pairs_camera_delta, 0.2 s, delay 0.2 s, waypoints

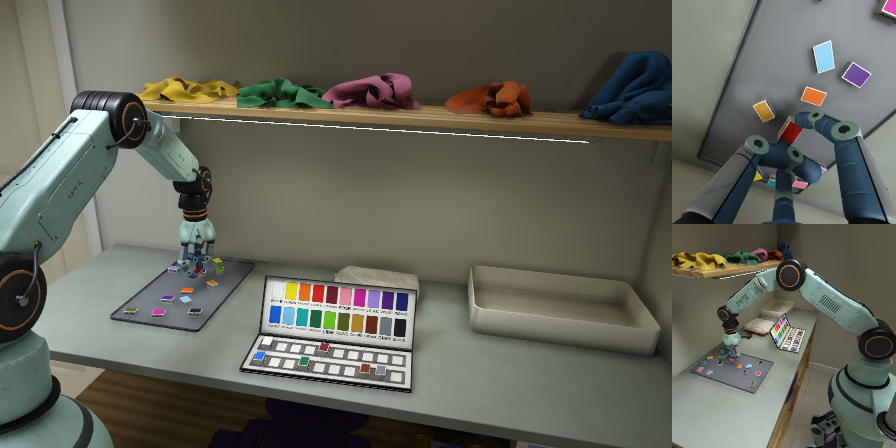R -365 124 1328, -2 93 36, -98 -8 16, 34, tips 0 28 102, 21 11 147, -20 11 147. Base. Camera 1476, 2 -93 -36

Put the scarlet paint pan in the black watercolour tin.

position x=+50 y=+33 z=-84 rotation rx=-0.2 ry=-0.7 rz=+0.5 grip=-14 thumb thumb_x=+0 thumb_y=+0 thumb_z=+0 index index_x=-9 index_y=-2 index_z=-3 middle middle_x=+10 middle_y=-1 middle_z=-4 | base forward=+0 left=+1 turn_left=+0.0
